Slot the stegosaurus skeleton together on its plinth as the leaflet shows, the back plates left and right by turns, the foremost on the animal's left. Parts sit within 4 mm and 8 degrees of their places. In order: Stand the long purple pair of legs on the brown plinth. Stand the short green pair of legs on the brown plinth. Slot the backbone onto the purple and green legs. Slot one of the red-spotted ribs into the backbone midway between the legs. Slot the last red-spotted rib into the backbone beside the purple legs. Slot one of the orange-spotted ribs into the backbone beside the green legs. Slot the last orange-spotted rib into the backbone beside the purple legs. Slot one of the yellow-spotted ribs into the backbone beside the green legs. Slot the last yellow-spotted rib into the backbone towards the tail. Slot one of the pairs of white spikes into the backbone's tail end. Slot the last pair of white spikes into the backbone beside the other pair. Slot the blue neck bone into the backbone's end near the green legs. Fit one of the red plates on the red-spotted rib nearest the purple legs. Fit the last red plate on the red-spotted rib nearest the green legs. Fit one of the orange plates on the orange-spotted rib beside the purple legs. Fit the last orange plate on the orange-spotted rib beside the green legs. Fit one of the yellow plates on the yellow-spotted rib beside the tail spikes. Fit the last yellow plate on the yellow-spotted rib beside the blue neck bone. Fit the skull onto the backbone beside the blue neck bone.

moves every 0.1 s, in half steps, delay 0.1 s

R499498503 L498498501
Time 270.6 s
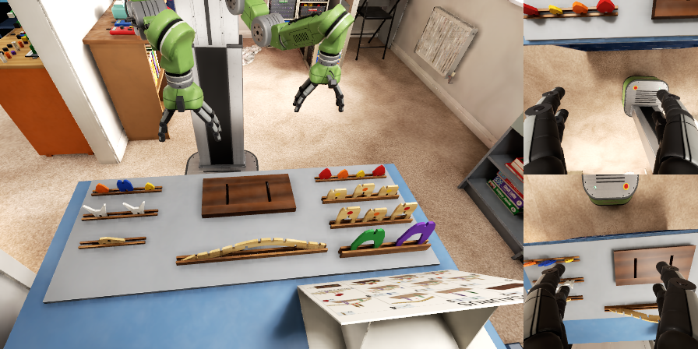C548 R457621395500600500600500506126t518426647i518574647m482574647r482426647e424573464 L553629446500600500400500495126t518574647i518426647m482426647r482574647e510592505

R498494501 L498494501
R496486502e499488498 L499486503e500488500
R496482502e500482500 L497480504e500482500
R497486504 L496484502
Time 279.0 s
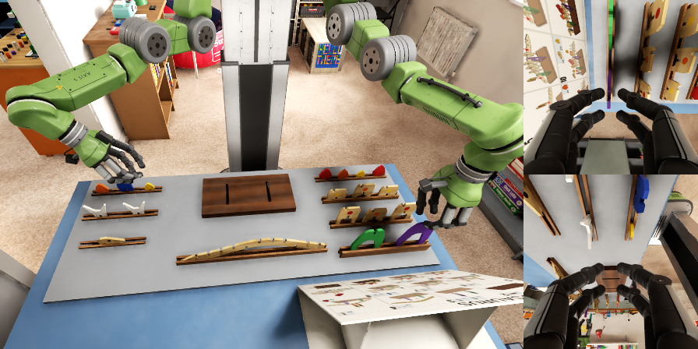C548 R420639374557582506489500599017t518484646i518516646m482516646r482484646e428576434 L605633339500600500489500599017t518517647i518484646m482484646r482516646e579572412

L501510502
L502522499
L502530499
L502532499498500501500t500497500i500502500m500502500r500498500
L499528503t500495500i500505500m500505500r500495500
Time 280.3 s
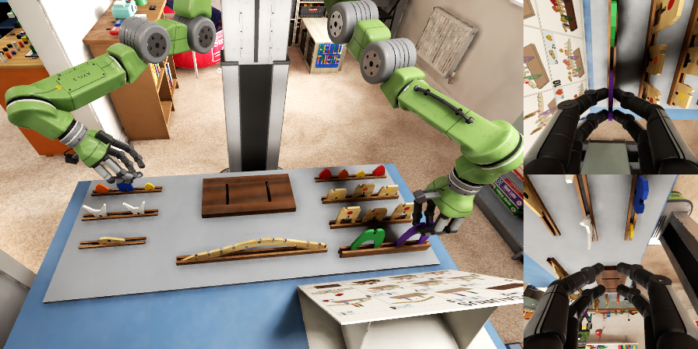C548 R420639374557582506489500599017t518484646i518516646m482516646r482484646e428575434 L606641338500600500489500599002t518509647i518491647m482491647r482509647e579574411

L500470504t500474484i500536475m500536475r500464475
L498456505r500465476
L495450507m500535476
L480446510500506500500
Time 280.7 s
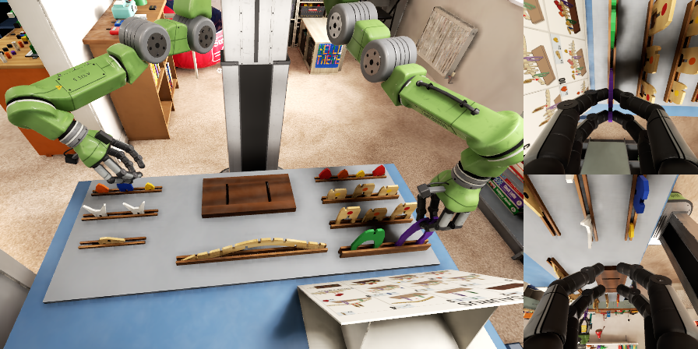C548 R420639374557582506489500599017t518484646i518516646m482516646r482484646e428575434 L605635338500600499489501599000t518507646i518492646m482492646r482508645e579573412

L464448517500514500500
L438452523502522499500
L415454531503530501500
L398456537501536502500
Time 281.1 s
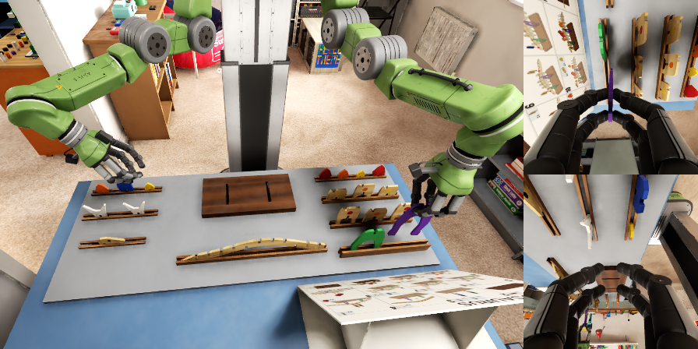C548 R420639374557582506489500599017t518484646i518516646m482516646r482484646e428575434 L596625342501600499501501600000t518507646i518492646m482492646r482508645e575573415

L388462540501540502500
L380470542503544501500
L380476542503544501500
L380484542503542501500
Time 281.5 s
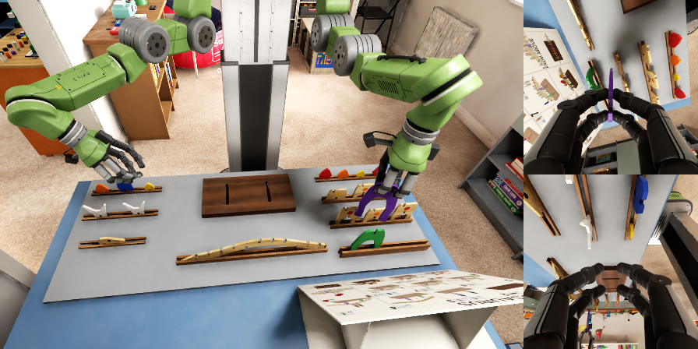C548 R420639374557582506489500599017t518484646i518516646m482516646r482484646e428575434 L573617349500600499529501596000t518507646i518492646m482492646r482508645e563576423

L382494541503542501500
L380502542501544502500
L381506544501544502500
L383510543503544501500
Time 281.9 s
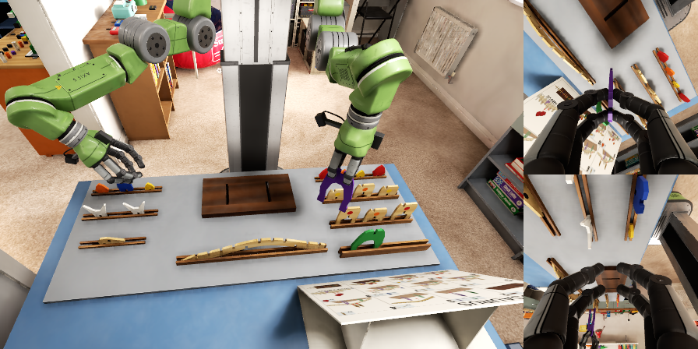C548 R420639374557582506489500599017t518484646i518516646m482516646r482484646e428575433 L548616357500600499556501583000t518507646i518492646m482492646r482508645e552577431

L383516543503542501500
L382520541501542502500
L382522541501544502500
L384524542501544502500
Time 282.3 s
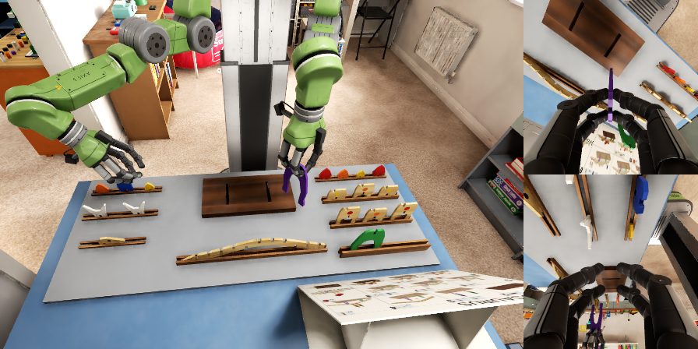C548 R419639374557582506489500599017t518484646i518516646m482516646r482484646e428576433 L524620365500600499579500562000t518507646i518492646m482492646r482508645e543580437

L384526542501542502500
L384526542501542502500
L386526541500542500500
L394526539499538503500
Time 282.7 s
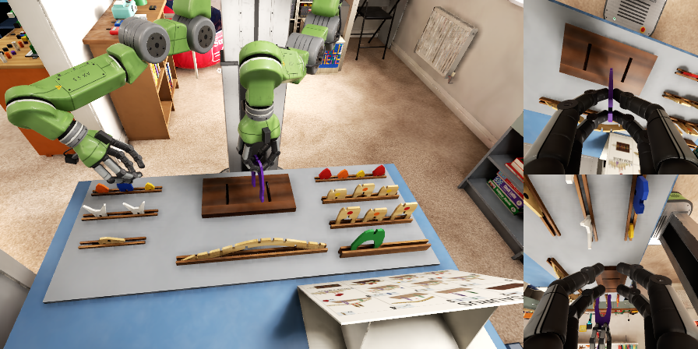C548 R419639374557582506489500599017t518484646i518516646m482516646r482484646e428576433 L499625374501600500594499535000t518507646i518492646m482492646r482508645e533583440

L407528534499534503500
L432528526501526502500
L456526519500516500500
L478524509498508501500
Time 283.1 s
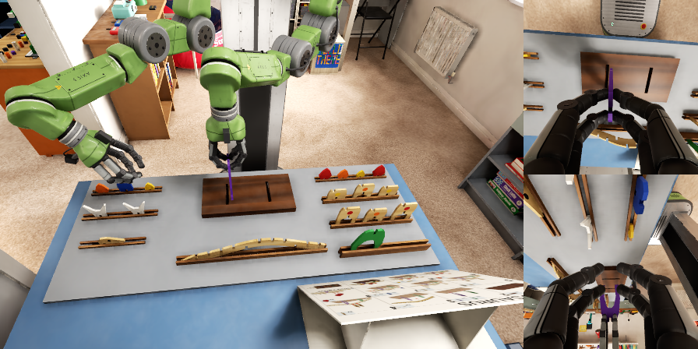C548 R419639374557582506489500599017t518484646i518516646m482516646r482484646e428576434 L482631379501600500599499513000t518507646i518492646m482492646r482508645e525586441

L491518505499504503500
L500510504
L502502504
hold
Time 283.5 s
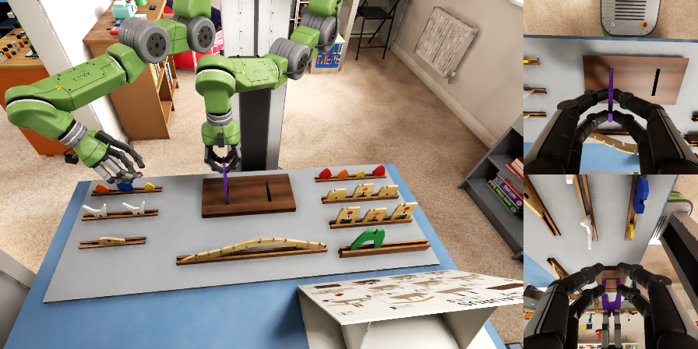C548 R420639374557582506489500599017t518484646i518516646m482516646r482484646e428576434 L479635380500600500599500511000t518507646i518492646m482492646r482508645e524588442

hold
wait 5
L504498503
L504498500
hold
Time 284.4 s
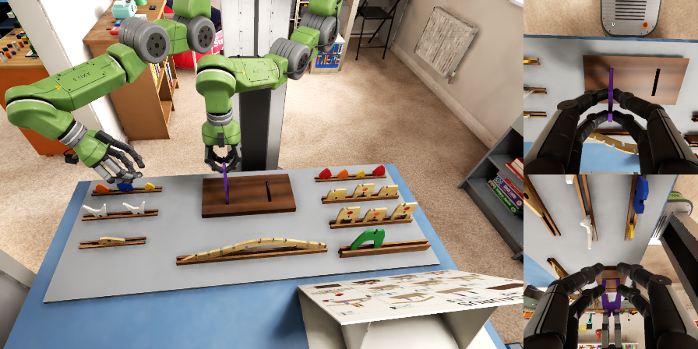C548 R419639374557582506489500599017t518484646i518516646m482516646r482484646e428576434 L480635380500600500599500511000t518507646i518492646m482492646r482508645e524588442

hold
L502500504
hold
hold
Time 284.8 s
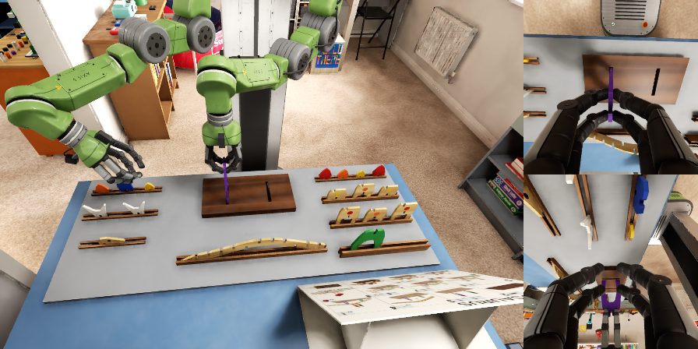C548 R419639374557582506489500599017t518484646i518516646m482516646r482484646e428576434 L480635380500600500599500511000t518507646i518492646m482492646r482508645e524588442

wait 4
L502500504
L502504504
L502506504
L502504504
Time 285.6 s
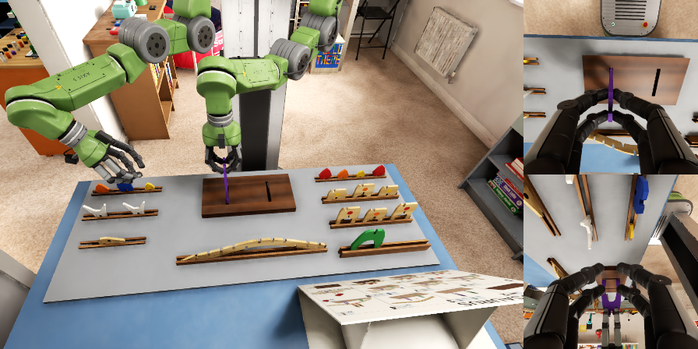C548 R419639374557582506489500599017t518484646i518516646m482516646r482484646e428576434 L480636380500600500599500511000t518507646i518492646m482492646r482508645e524589442

L501504502
L501506502
L503510501
L504514500
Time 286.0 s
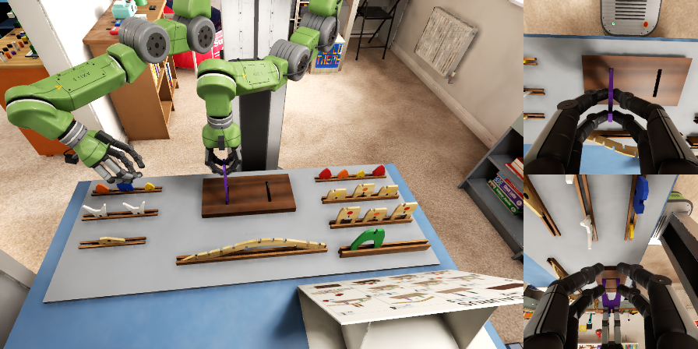C548 R419639374557582506489500599017t518484646i518516646m482516646r482484646e428576434 L480637380500600500599500511000t518507646i518492646m482492646r482508645e524589442

L505518502
L504518503
hold
L501504502
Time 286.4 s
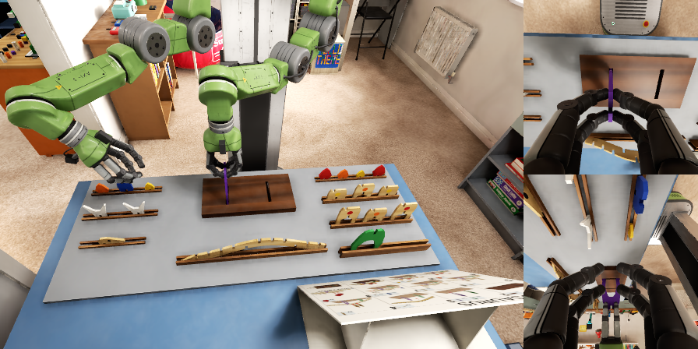C548 R420639374557582506489500599017t518484646i518516646m482516646r482484646e428576434 L480640380500600500599500511000t518507646i518492646m482492645r482508645e524591442

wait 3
L504500503t500487493i500520489m500519490r500481490
L504498503t499500500i500501500m500501500r500499500
Lt500501500i500499500m500499500r500501500
Lt500501500i500499500m500499500r500501500
L501498502t500501499i500499499m500499499r500501499
L501496502t500502500i500498500m500498500r500502500
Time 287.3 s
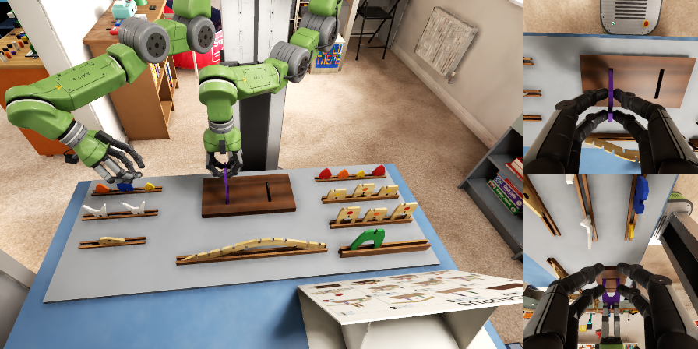C548 R419639374557582506489500599017t518484646i518516646m482516646r482484646e428576434 L480640380500600500599500511005t518510646i518489646m482490646r482510646e524591442

L503484501t500503500i500497500m500497500r500503500
L505470502500498500500r500502500
L514462497500494500500t500502500m500498500r500502500
L527462491500488500500t500503500i500497500m500497500r500503500
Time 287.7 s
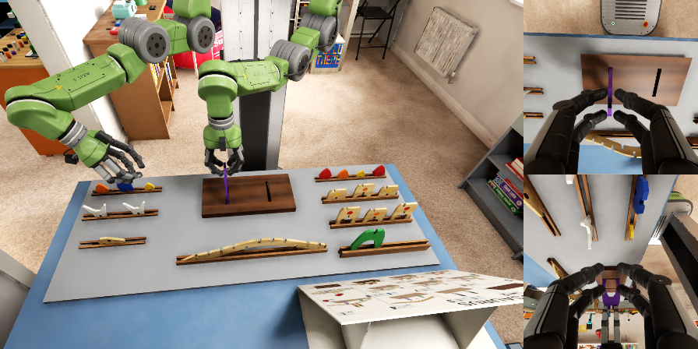C548 R419639374557582506489500599017t518484646i518516646m482516646r482484646e428576434 L480636380500600500599500512010t518513646i518487646m482487646r482512646e524590442

L544464481500480500500t500504500i500497500m500497500r500504500
L560470476500472500500m500497501
L572476469500468500500r500502501
L577480467500464500500t500501501
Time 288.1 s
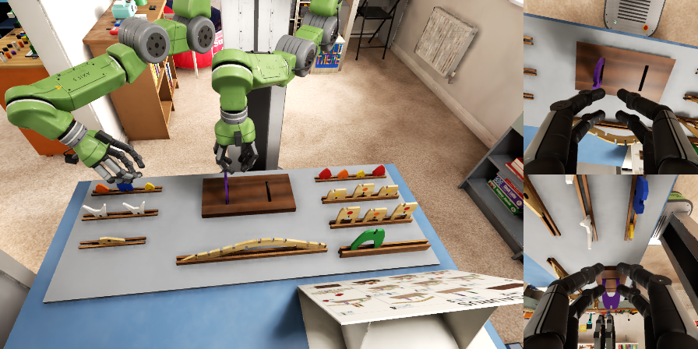C548 R419639374557582506489500599017t518484646i518516646m482516646r482484646e428576434 L490630375500600500596500527016t518516646i518484646m482484646r482516646e527586441

L580482463500462500500
L581486465499462498500
L581490465499462498500
L581494465500462500500
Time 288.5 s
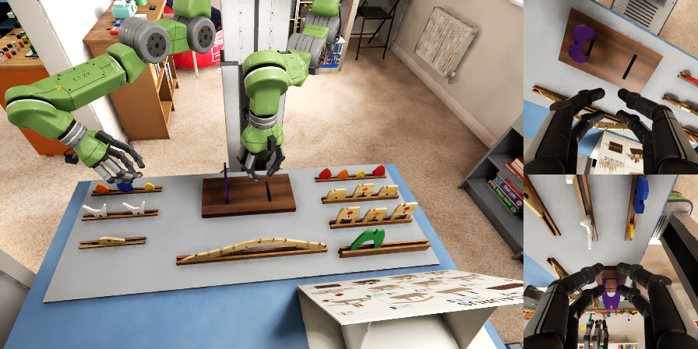C548 R420639374557582506489500599017t518484646i518516646m482516646r482484646e428576434 L506627367500600500585500552017t518517647i518484646m482483647r482517647e534583438

L581496465500462500500
L581498465499462498500
Re499502498 L581498465499462498500e529480478
L581500465500462500500
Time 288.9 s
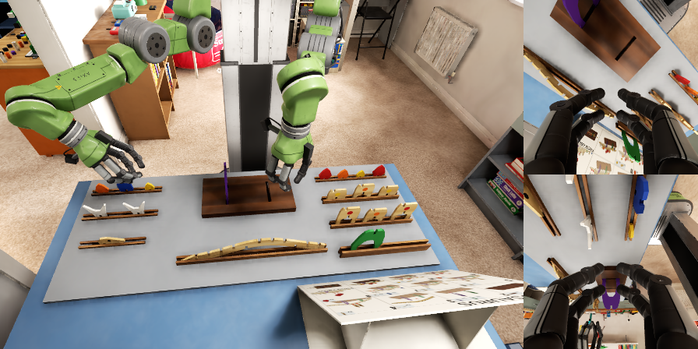C548 R420639374557582506489500599017t518484646i518516646m482516646r482484646e428576434 L523626359500600500568500573017t518517647i518484646m482483647r482517647e540580434

L581500465498462501500
L581504465497462499500
L581504465499462498500
L581506465500462500500
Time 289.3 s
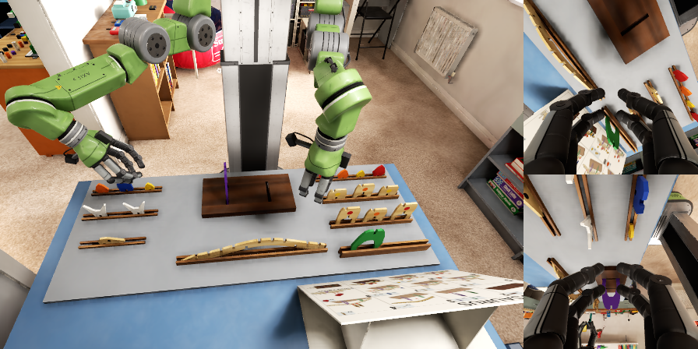C548 R419639374557582506489500599017t518484646i518516646m482516646r482484646e428576434 L539627352500600500546500589017t518517647i518484646m482483647r482517647e546577429

L581506465498462501500
L581508465497462499500
L581510465499462498500
L579512466499464498500
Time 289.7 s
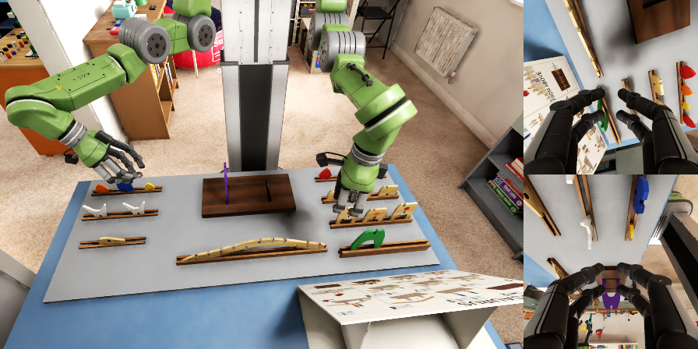C548 R420639374557582506489500599017t518484646i518516646m482516646r482484646e428576434 L556629344500600500520500598017t518517647i518484646m482483647r482517647e553574422

L576514468497466499500
L568516471497468499500
L552520478498474501500e527494475
Re499502498 L537522485498482501500e518502479
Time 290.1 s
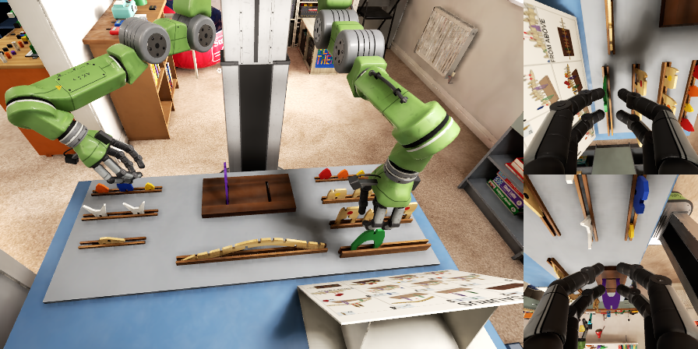C548 R420639374557582506489500599017t518484646i518516646m482516646r482484646e428576434 L571632337500600501495499600017t518517647i518484646m482483647r482517647e561570414

L521522493499490498500
L510516497
L501512502
hold
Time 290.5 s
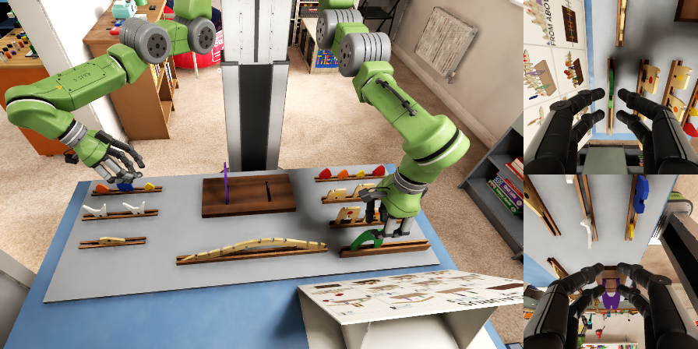C548 R420639374557582506489500599017t518484646i518516646m482516646r482484646e428576434 L575637335500600500489500599017t518517647i518484646m482483647r482517647e563570412

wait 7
L500498504
hold
hold
L500498504
hold
L500500504
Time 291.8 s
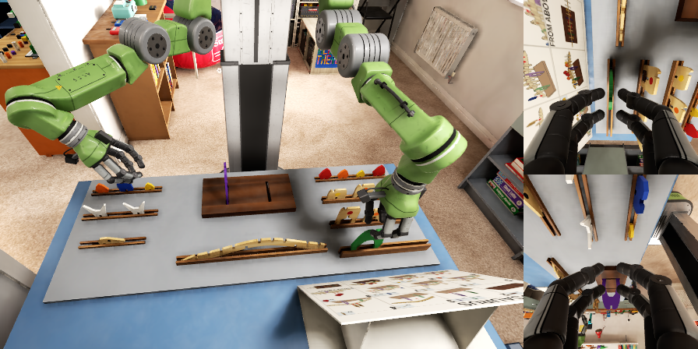C548 R420639374557582506489500599017t518484646i518516646m482516646r482484646e428576434 L574637335500600500489500599017t518517647i518484646m482483647r482517647e563571412

L502510504
L504520503498500501500
L504530503
L502532504t500496500i500502501m500504500r500497500
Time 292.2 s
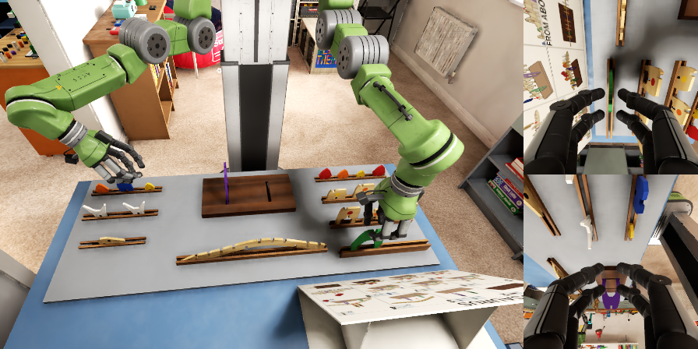C548 R420639374557582506489500599017t518484646i518516646m482516646r482484646e428576434 L574640335500600500489500599017t518517647i518484646m482483647r482517647e563572412

L500526504t500494500i500504501m500506500r500494500
L500516504t500494500i500505500
Lt500494500i500506500m500506500r500494500
Lt500494500i500506500m500506500r500494500
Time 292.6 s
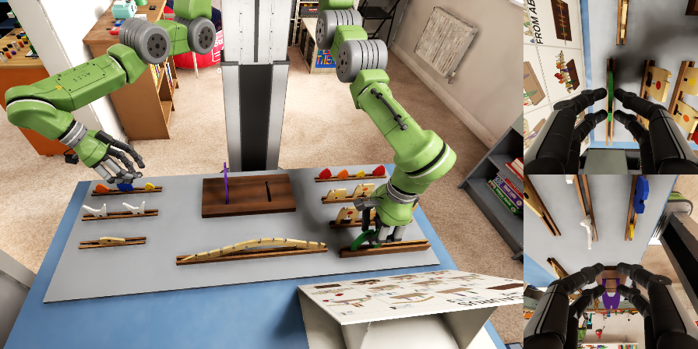C548 R420639374557582506489500599017t518484646i518516646m482516646r482484646e428576434 L574645335500600500489500599008t518511647i518487647m482488647r482512647e563575412

L501498502t500494500i500506500m500506500r500494500
Lt500498499i500503499m500503499r500497499
L502500504t500488494i500517491m500518491r500483491
L502498504t500479487i500531481m500531480r500470481
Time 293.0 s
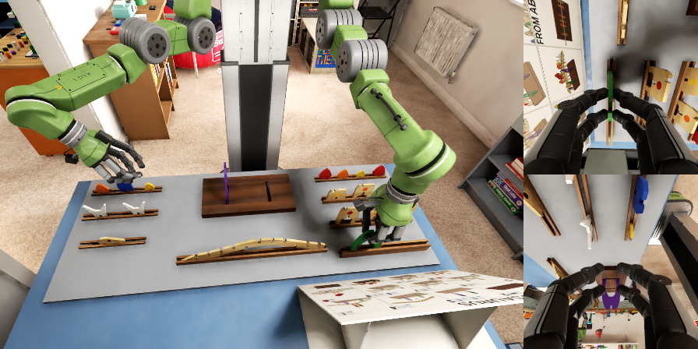C548 R420639374557582506489500599017t518484646i518516646m482516646r482484646e428576434 L574645335500600499489501599003t518509648i518490648m482490648r482509648e563575412

L502482504t500472482i500538473m500539472r500462473
L500466504t500473483i500537474m500538473r500463474
L498454505
L497450506500504500500t500474484r500464475
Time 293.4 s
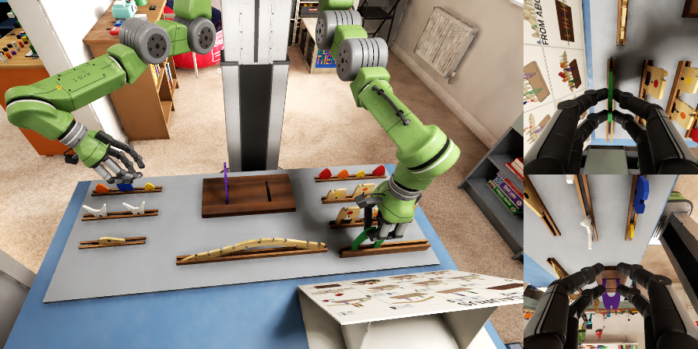C548 R420639374557582506489500599017t518484646i518516646m482516646r482484646e428576434 L574641335500600499489501599000t518507646i518491646m482492647r482507646e563574412

L489454513501510502500
L478462523501516502500
L465468532500526500500
L453474540502534499500
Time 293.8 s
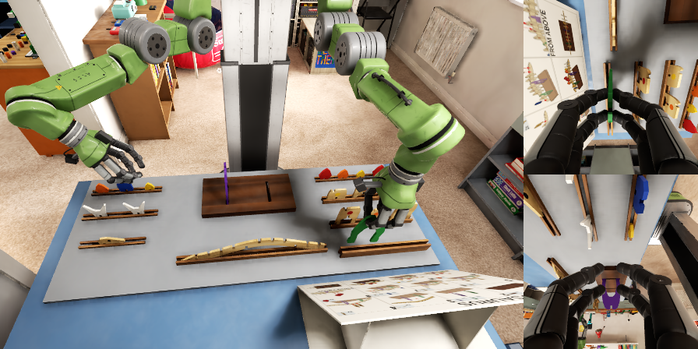C548 R420639374557582506489500599017t518484646i518516646m482516646r482484646e428576434 L571632338499600499498501600000t518507646i518491646m482492646r482507646e562571415

L443480547502540499500
Re499498498 L439484552500544500500e471526540
L439490552501546502500e471528540
L439492552503546501500
